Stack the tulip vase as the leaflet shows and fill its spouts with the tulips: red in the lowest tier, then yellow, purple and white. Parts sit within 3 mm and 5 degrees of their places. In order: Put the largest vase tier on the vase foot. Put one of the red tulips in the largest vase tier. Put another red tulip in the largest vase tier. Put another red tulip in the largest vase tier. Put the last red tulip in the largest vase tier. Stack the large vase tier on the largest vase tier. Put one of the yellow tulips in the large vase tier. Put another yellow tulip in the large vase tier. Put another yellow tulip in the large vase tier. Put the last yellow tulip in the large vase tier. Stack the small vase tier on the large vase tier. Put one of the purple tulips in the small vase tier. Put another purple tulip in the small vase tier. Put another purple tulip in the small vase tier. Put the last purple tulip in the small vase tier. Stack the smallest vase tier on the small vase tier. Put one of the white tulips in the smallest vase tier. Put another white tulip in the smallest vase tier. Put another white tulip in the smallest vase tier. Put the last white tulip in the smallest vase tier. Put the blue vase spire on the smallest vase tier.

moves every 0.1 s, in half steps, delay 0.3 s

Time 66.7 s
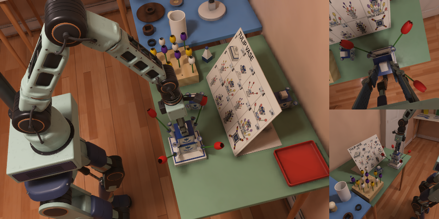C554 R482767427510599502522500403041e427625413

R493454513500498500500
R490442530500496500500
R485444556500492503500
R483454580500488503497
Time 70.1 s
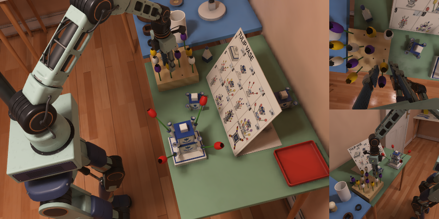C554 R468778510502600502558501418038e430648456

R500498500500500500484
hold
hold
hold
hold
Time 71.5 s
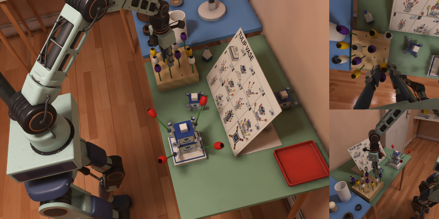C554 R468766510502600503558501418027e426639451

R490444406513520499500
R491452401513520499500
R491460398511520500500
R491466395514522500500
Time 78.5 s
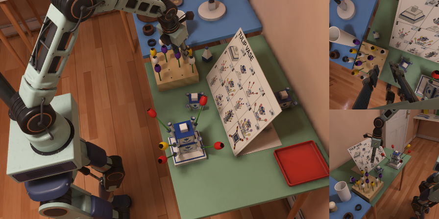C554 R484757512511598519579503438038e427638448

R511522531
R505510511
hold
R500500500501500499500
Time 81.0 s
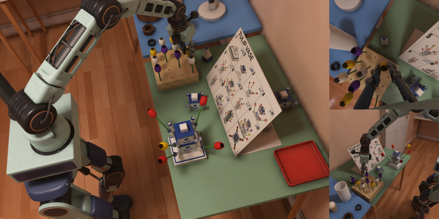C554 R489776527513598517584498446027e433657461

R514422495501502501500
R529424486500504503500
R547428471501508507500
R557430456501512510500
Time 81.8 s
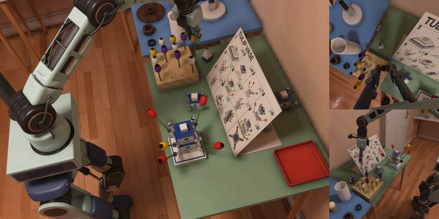C554 R501747517507598517579505439027e435648450

R522470401501518513500
R516474398503518514500
R509478397501518516500
R508480395500518514500
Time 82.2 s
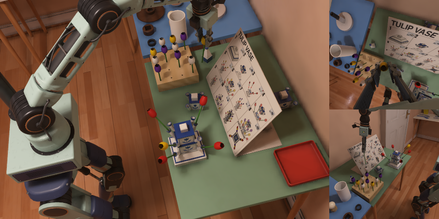C554 R508739501501598518571512430027e438643439

R508482398500518514500
R508484395500516514500
R510484396503516514500
R510484396503518514500
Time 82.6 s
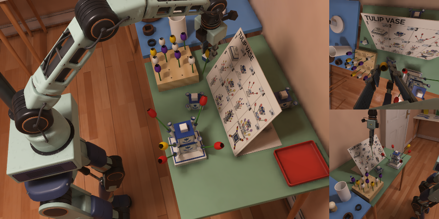C554 R510734475493598520557521421027e439638427

R512486394501518516500
R512490397500518514500
R513498398501518513500
R510504396501518513500
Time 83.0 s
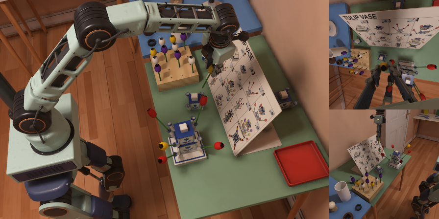C554 R512731452485596523544527414027e441637416

R509514397501518513500
R506522397501518513500
R500534402501516513500
R495540408501514513500
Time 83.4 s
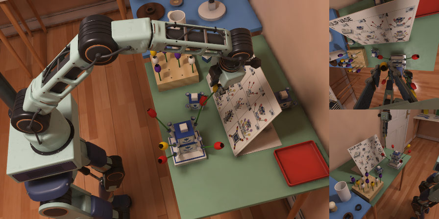C554 R514731432480594526531531410027e445640406

R491544428500510508500
R490540452499506504500
R492526477499502501500
R496512493
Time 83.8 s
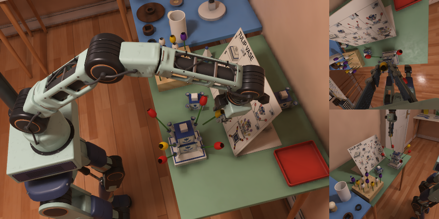C554 R514738412475592530517535408027e449646397

R499504499
hold
R500500500
hold
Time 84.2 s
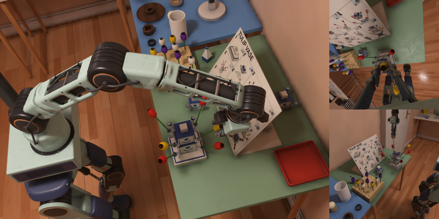C554 R513743407474592530515535408027e449647395

hold
R493508498500502497500
R487518498501502496500
R483526503
R483532508499500499500
R481536512
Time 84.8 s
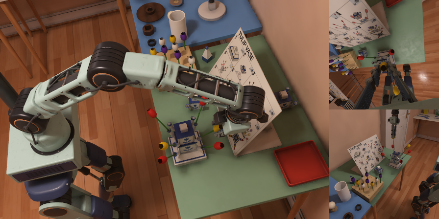C554 R512745407476592531515535407027e448645395

R483532511
R489522505
R494512503
hold
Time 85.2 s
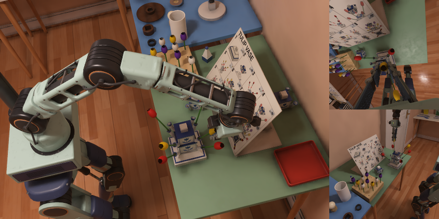C554 R508752409476592530515534407027e447645396

hold
hold
R500500500500500500516
hold
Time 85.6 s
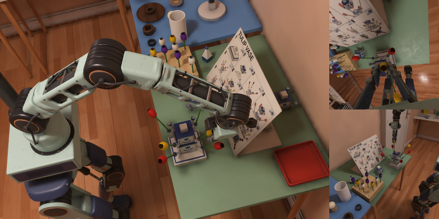C554 R507754410477592530515534407027e448645396

hold
hold
R503492497
R507480493
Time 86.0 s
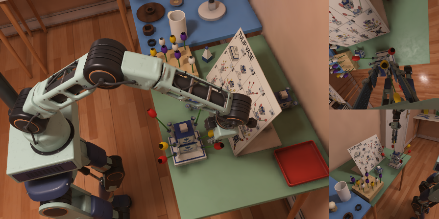C554 R507754410477592530515534407043e448645396

R509462489
R507446490
R503432509500494497500
R489426538497488494500
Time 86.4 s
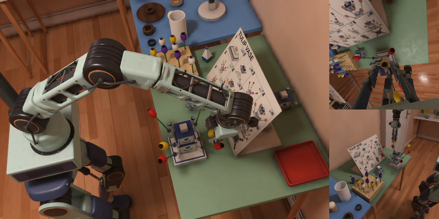C554 R508748408477592530515534407043e447644396

R476436567496484493495
R464454587496482493500
R460480594496482493500e459460550
R457498597496484493500
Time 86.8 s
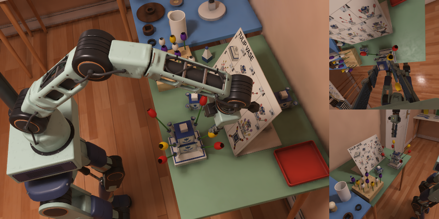C554 R506735415478594527523532408041e440635400

R454512597496484493500
R453522595496484493500
R454528591496484493500
R454532594497484494500
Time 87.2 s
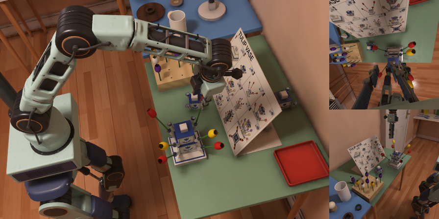C554 R496734439481596521538527411038e432628410

R454530591497484494500
R454530591497484491500
R452528594497484491500
R453526592496484493500
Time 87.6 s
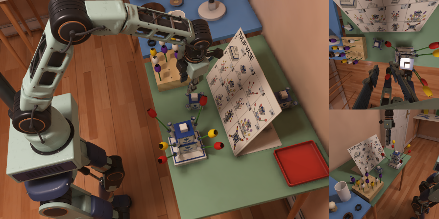C554 R487740456483597516548523415038e428626418

R453524592496484493500
R453520595497484491500
R453516595497482491500
R454516594496482490500
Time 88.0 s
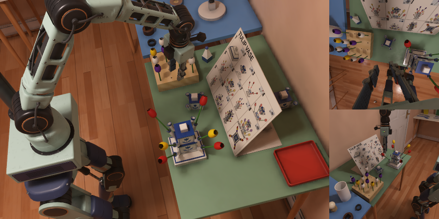C554 R475746480488599511561516422038e426627428

R454520594496482490500
R454524594497482491500
R454528594497482491500
R456534593497482491500
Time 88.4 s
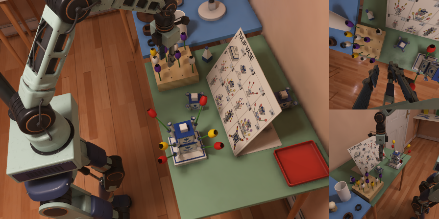C554 R467750498493599507570510430038e422630440

R456538590497482491500
R457544588497484491500
R463544577497486491500
R472542560499490496500
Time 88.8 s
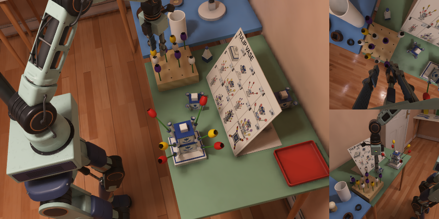C554 R457757518498600504580504440038e420637454

R482530539500494497500
R493516518
R497504506
hold
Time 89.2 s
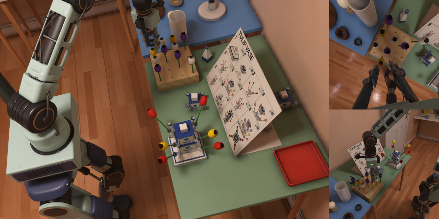C554 R451766532502600501584499446038e417646465

hold
hold
hold
hold
R499516499
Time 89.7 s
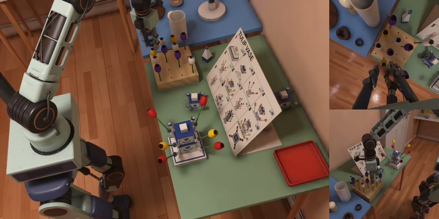C554 R450766532502600502584500446038e417646466

R497534500
R497550500
R501554501
R501538499
R501516501
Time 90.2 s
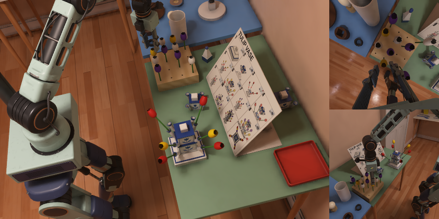C554 R450772532502600502584500446038e418649468

hold
R500500500
R500500500501500499484
hold
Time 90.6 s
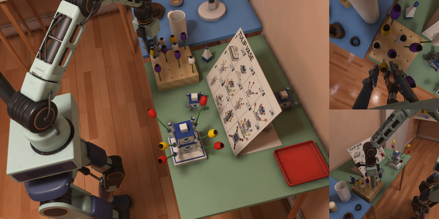C554 R450778532502600502584500446038e419652469

hold
hold
R500496500
R500484500
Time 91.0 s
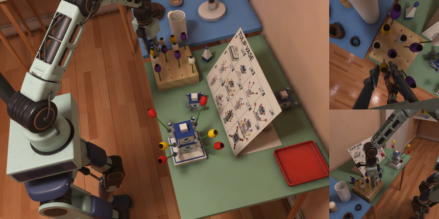C554 R450778532502600502584499446027e419652469

R500468500
R500446500
R499428499
R489420488
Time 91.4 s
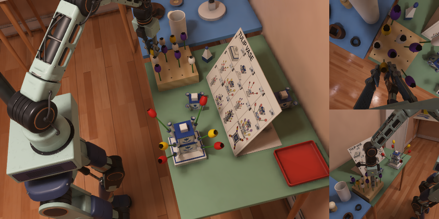C554 R450775532502600503584499446027e418650468

R478424474497502500500
R466428453496504496500
R462436434495506491500
R469444413493510487500
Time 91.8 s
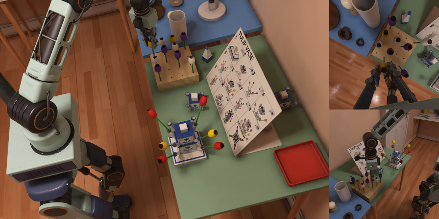C554 R448758529503600502584499446027e414639462

R482456403490512487500
R495468397490514484500
R503478394489514483500
R509482391488514481500
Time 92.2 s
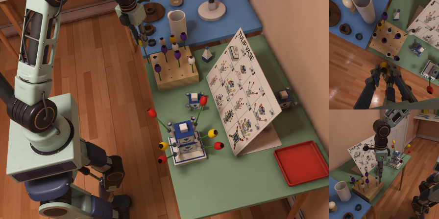C554 R442747515510599500581491442027e402624449

R512484391488514481500
R515484394488514481500
R518486394490514481500
R520492391490516481500
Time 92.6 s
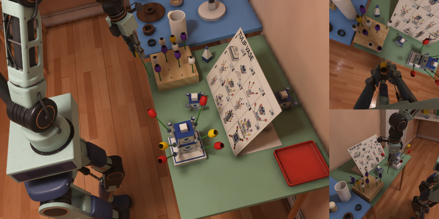C554 R443741489524597490571476434027e393616438

R520498391489516480500
R522506393488514481500
R523512400489512483500
R523518417493510487500
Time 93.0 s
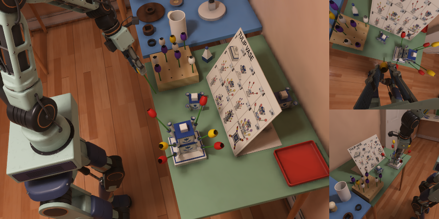C554 R446739469534592482561464429027e387612429

R520520440495508491500
R512516466496504496500
R506508486
hold
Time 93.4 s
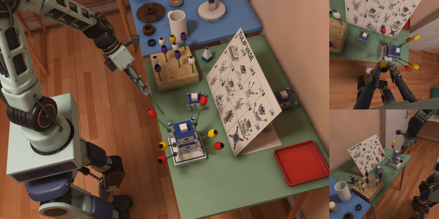C554 R451743448542587473550453427027e387612427

hold
hold
hold
hold
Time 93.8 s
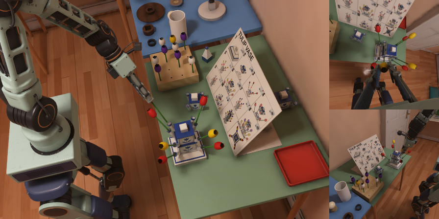C554 R452744446542586472550452427027e388612427

R504510499503498497500
R509520497
R511526495501498499500
R516532490
R517534489501500499500
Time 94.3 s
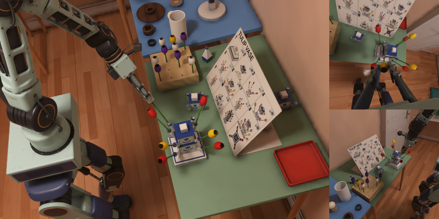C554 R453747446544586474550453427027e389612429

R516532490
R510522493
R506512497
hold
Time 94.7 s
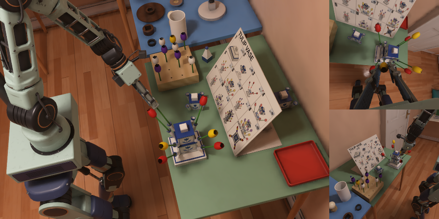C554 R456754444544586474549453427027e393615436

hold
hold
R500500500500500500516
hold
hold
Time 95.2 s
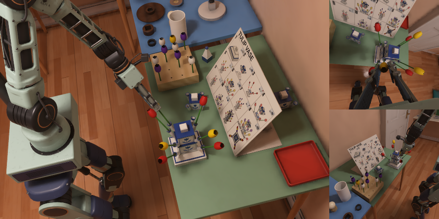C554 R456755443544586474549453427027e393616437

hold
hold
hold
R496492501
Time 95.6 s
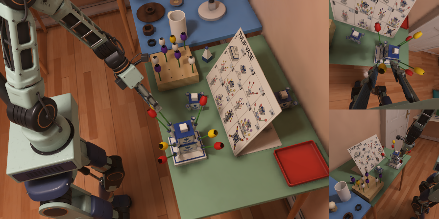C554 R457755443544586474549453427043e393616437

R489480505
R481464515
R474448528501498501500
R475446552504494504500
R483456580505492509500
R497470603508490511495
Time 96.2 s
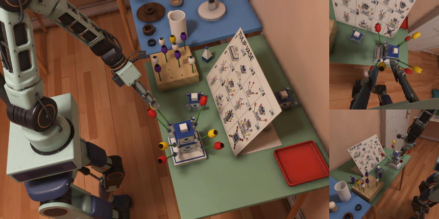C554 R454749446544586475550453427043e389613430

R508488612510488513500
R513502612510488513500
R521514611511488512500e527524554
R525522609511488512500
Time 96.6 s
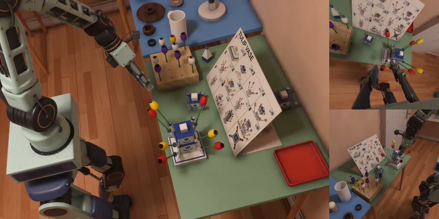C554 R451740464540590482557460428038e389613430

R526526608511486512500
R528528609513486510500
R529526608513488510500
R529526608513488510500
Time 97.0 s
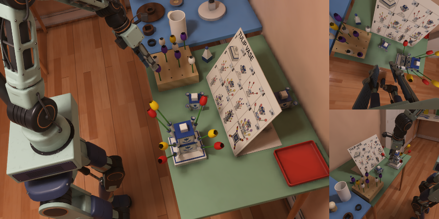C554 R455743488533594491566470431038e396619442

R529528608513488510500
R528530607513488510500
R528532607514486512500
R528538604514486512500
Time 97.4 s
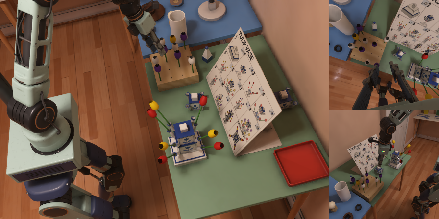C554 R461749511525597501575481436038e407629453

R528544604514488512500
R524546588511490509500
R520544570508492506500
R513532546506494503500
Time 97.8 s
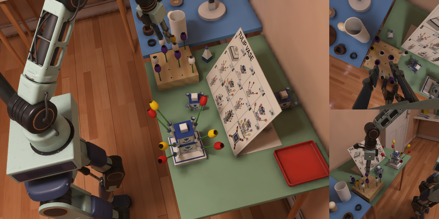C554 R467758537515598512582495443038e420644462

R507518521
R503506506
hold
hold
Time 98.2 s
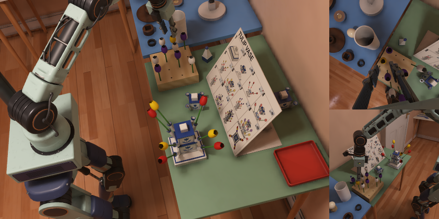C554 R470764547510598516584499446038e425656467

hold
hold
hold
R500518500501500499500
R501538501
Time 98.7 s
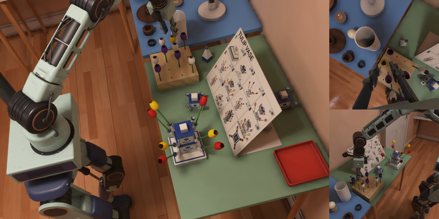C554 R470765547511598516584499447038e425656467

R504556507501502499500
R507560510
R504542507
R503516503
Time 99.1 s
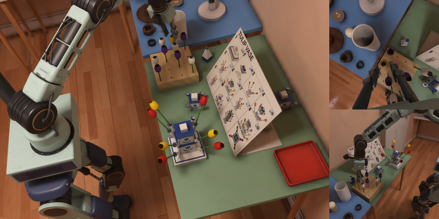C554 R471774548512598517584499446038e426660469

R501502501
hold
R500502500500500500484
hold
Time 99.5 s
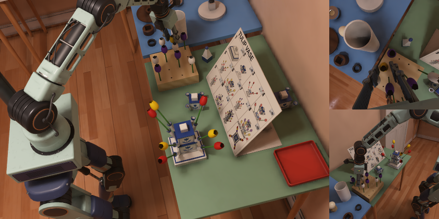C554 R472777549512598517584499446038e427664471

hold
hold
hold
hold
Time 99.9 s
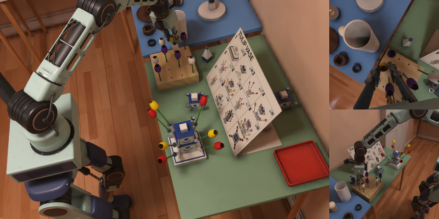C554 R472778549512598517584499446027e427664471

R500490500
R500476500
R500454500
R500432500
R507416496499500501500
R523412489
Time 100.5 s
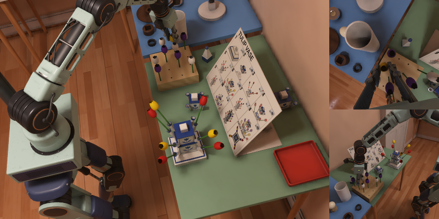C554 R472774549512598517584499446027e426661470

R540416478497502503500
R553420463493504504500
R556424449491506505500
R555432436490506504500
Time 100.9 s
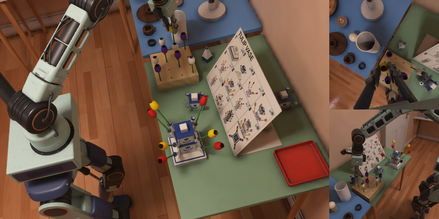C554 R475756547512598517584499446027e426653465

R550442422487508504500
R541456410484510507500
R533468402483510508500
R527476393481512507500
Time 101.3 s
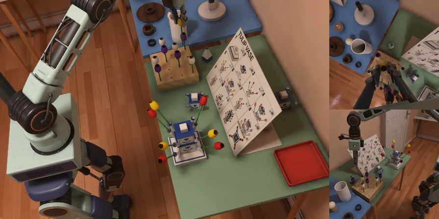C554 R488739532509599509581498441027e429650458

R522484393481512507500
R520492391480512508500
R520500391480512508500
R520508389480512508500
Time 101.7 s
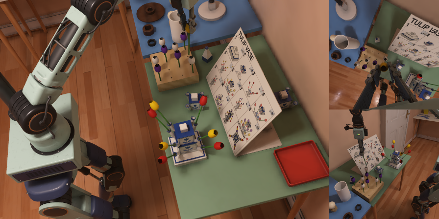C554 R494733510504600496576494435027e431645451

R518514391481512510500
R518520391480514508500
R516524393480514508500
R516526396480512508500
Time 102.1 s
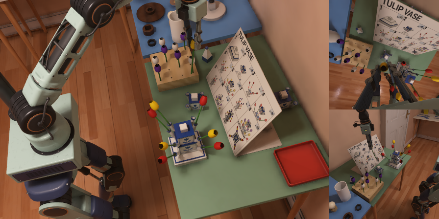C554 R498734490498599484571490430027e434643445

R512528405483510508500
R506528425489508505500
R502522451491504503500
R500510477
